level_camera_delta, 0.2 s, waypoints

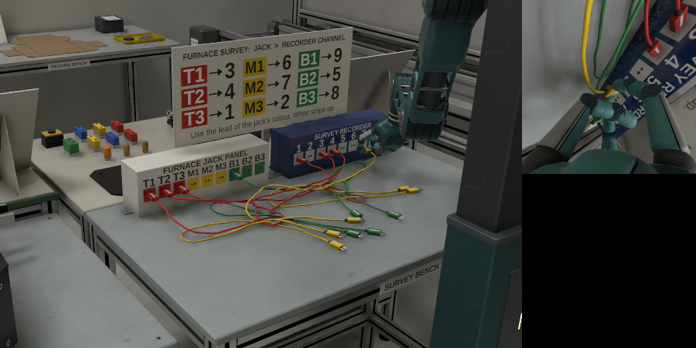R 322 672 1794, -40 72 57, -42 -69 59, 26, tips 0 30 107, 14 8 150, -15 9 151. Base. Camera 730, 1 39 92, 100 -3 0

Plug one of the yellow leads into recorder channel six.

R498501505500500500486t500500500i485491491m515491491 B500500500
